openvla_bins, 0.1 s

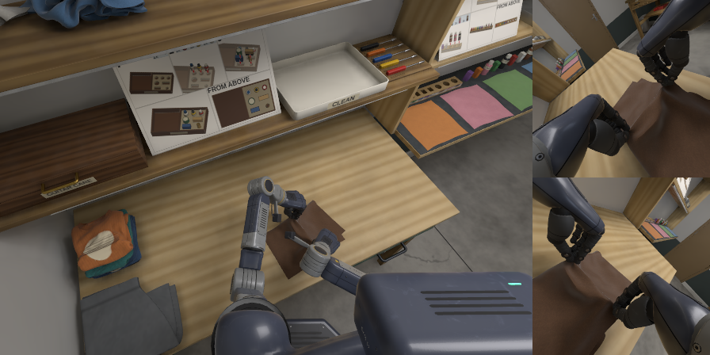R 187 243 1022, -3 48 88, 61 -69 39, 0, tips 15 39 124, 21 46 124, 6 50 126, -13 47 122, -28 49 109. L 112 147 1086, 8 61 79, -98 21 -7, 0, tips 15 -36 122, 21 -46 124, 3 -45 124, -13 -47 122, -28 -49 109. Base. Camera 1063, -1 -55 -84

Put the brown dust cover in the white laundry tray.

128 128 128 128 128 128 0 126 110 135 129 144 133 128 141 131 127 137 129 127 137 130 128 128 128 128 128 128 0 128 128 128 128 128 128 128 128 128 128 128 128 128 128 128 128 128 128
